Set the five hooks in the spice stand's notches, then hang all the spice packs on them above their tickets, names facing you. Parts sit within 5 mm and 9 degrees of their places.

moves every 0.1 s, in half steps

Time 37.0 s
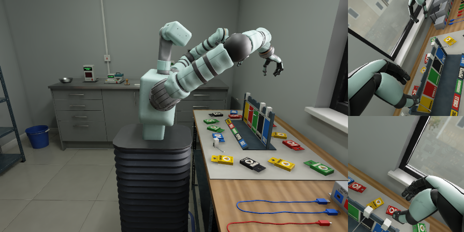C519 R620534506503594535600497498035t512516604i518563605m503563605e552503430 L596530578501600498415501553035t512485605i518437605m504437605e527524630

R498462499e498466509 L501462498e504462495
R500470497e500468507 L500468497e502466497
R501480496500502500500e501478506 L500478497500500500500e501476498
L501490496
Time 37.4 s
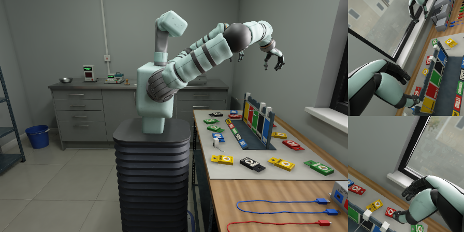C519 R621528506503594534600497498035t512516604i518563605m503563605e552496431 L596524578500600498415501553036t512485605i518437605m504437605e527517630

R500498497500500500500 L500498497
hold
hold
R494494498500500500500
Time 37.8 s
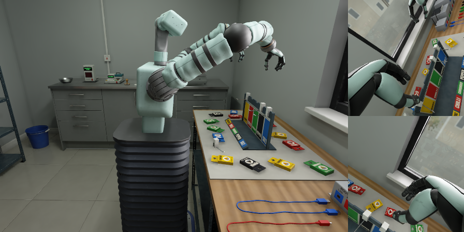C519 R621529506503594534600498498035t512516604i518563605m503563605e552496431 L597524578500600498415501553036t512485605i518437605m504437605e527517630

hold
B499501497
B496504491
B494507483
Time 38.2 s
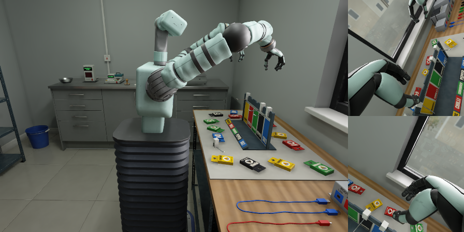C519 R621528505503594534600498497035t512516604i518563605m503563605e550496431 L597524577500600498416501554036t512485605i518437605m504437605e527517630

B491510477
B488513471
B486516464
B484519458
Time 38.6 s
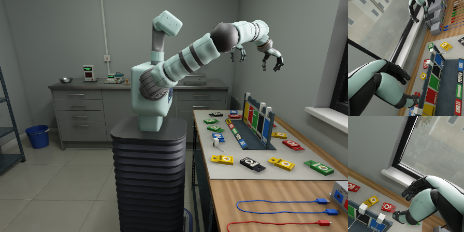C519 R616528500506594534599498489035t512516604i518563605m503563605e538496431 L598524573500600498420501560036t512485605i518437605m504437605e533517631

B482522453
B480524447
B479526441
B477529437
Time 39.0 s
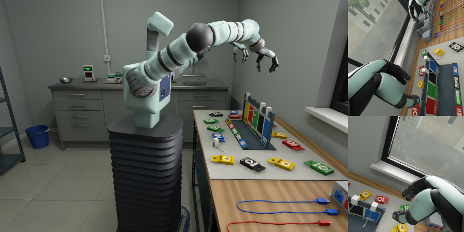C519 R604528488512594532596498472035t512516604i518563605m503563605e518496433 L599524563500600498432501573036t512485605i518437605m504437605e545517632

B475531433
B474532429
B473534426
B472536423
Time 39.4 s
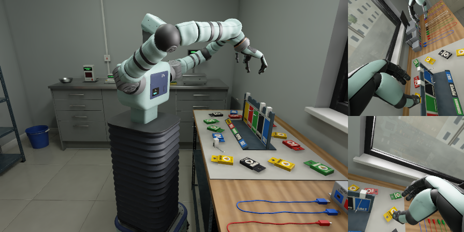C519 R586528477518594529588498452035t512516604i518563605m503563605e491496442 L598524552500600498449501586036t512485605i518437605m504437605e559517630

B471537420
B470537419
B470538418
B470538417
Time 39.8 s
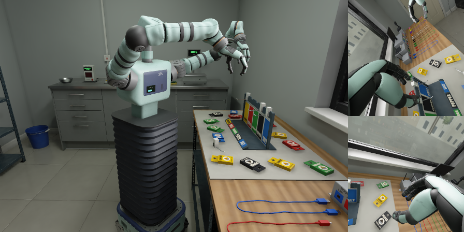C519 R564528469525594524573498432035t512516604i518563605m503563605e463496459 L593524539499600498472501596036t512485605i518437605m504437605e576517624

B470538416
B470538417
B470538418
B471538419
